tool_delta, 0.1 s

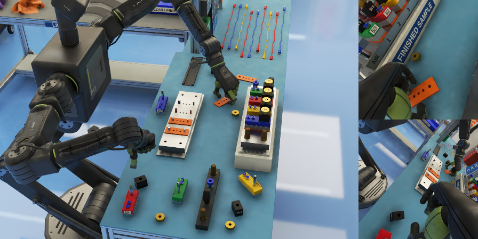R -157 988 1072, 1 100 1, 17 -1 99, 25, tips 16 19 107, 16 75 108, 6 43 74, -10 40 66, -21 39 60. L 142 1122 1534, 0 100 0, -63 0 77, 26, tips 16 -19 106, 17 -75 107, 7 -44 74, -10 -40 66, -22 -39 60. Base. Camera 1122, -2 62 79, 100 3 0

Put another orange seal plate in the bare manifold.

R500500500500500500501t500500501i500501500m500500500r500500500l501500499 L500500506500500500501t500500500i500500500m500500500l501500499
